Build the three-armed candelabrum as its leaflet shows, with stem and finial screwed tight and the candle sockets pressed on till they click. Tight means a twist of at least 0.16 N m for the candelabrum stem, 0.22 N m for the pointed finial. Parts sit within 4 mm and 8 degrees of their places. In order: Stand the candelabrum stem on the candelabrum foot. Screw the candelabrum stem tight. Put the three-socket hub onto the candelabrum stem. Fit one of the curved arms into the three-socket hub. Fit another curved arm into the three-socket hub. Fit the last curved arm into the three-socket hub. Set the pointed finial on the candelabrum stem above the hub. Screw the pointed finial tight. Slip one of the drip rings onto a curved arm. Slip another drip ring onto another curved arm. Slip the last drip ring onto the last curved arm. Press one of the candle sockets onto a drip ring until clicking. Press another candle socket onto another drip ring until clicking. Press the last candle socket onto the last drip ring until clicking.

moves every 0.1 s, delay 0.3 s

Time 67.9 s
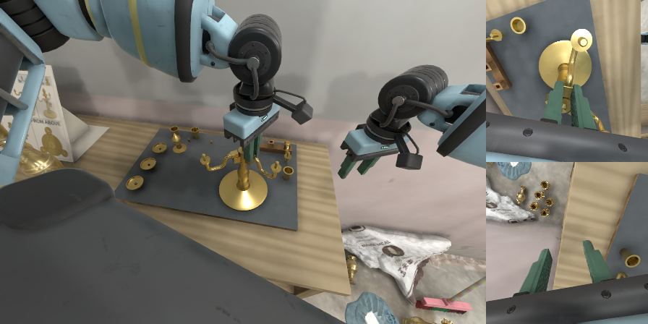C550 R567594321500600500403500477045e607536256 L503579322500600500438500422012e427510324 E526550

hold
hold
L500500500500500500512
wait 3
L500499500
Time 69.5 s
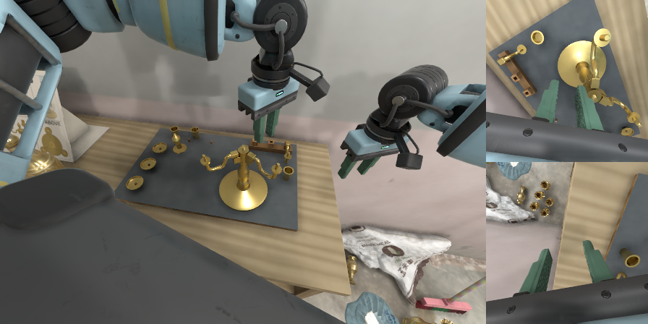C550 R567594321500600500403500477045e607536256 L512572332500600500420500439024e434511325 E526550

L528527536501526499500e535524502
L526530534501526499500
L523533532501525500500
L519534526501522500500
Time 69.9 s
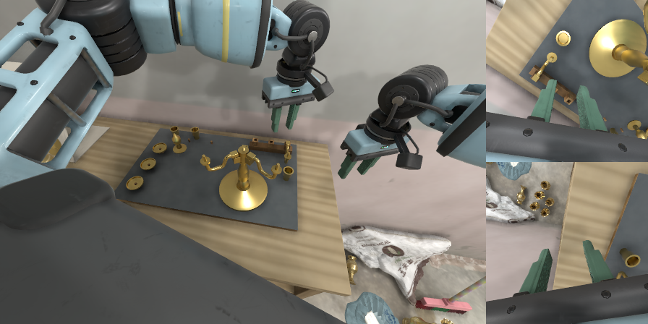C550 R567594321500600500403500477045e607536256 L525581349500600499403499474030e449519327 E526550

L514532519501517499500
L508523511501511499500
L503513505501505500500
hold
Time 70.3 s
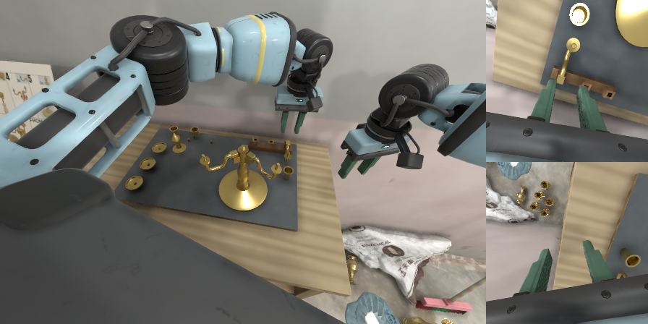C550 R567593321500600500403500477045e607535256 L534596362500600499401500512030e467534326 E526550

hold
L500500500
hold
L500502500
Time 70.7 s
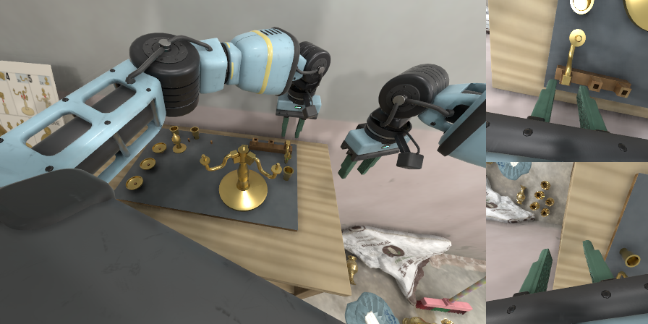C550 R567593321500600500403500477045e607535256 L535599363500600500401500516030e469536325 E526550

L500507500501500499500
L500514500
L500520501502500500500
L501520500
L501514500
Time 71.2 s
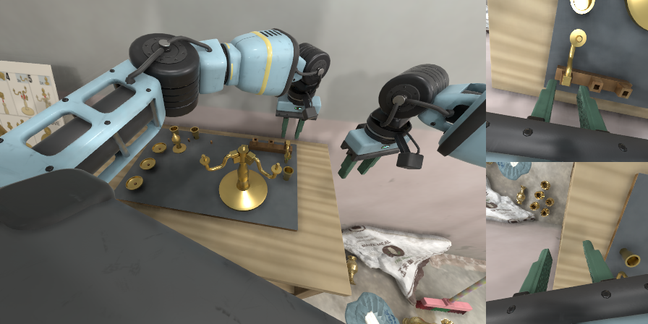C550 R567593321500600500403500477045e607536256 L535601363500600501401500516030e468536326 E526550

L500508500
hold
hold
L500500500500500500470
